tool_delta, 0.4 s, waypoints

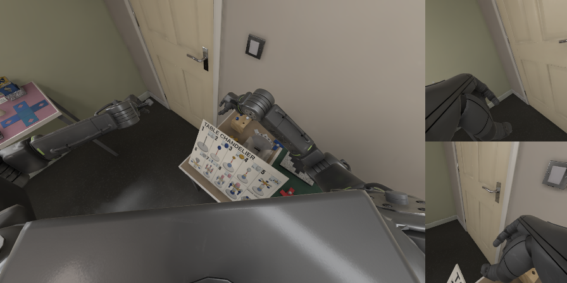R 33 443 399, -57 82 7, 13 0 99, 19, tips 12 17 104, 12 62 105, 5 36 62, -8 34 55, -18 33 50. L -297 469 430, 14 90 41, 62 24 -74, 20, tips 13 -17 104, 13 -62 105, 5 -37 62, -8 -34 55, -18 -32 50. Base. Head -5 61. Camera 781, 0 88 48, 100 0 0

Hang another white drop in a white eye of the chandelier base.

R481554487497499519500t500500500i500500500m500500500l500500500 L500500500t500500500i500500500m500500500r500500500l501500500 B500500500
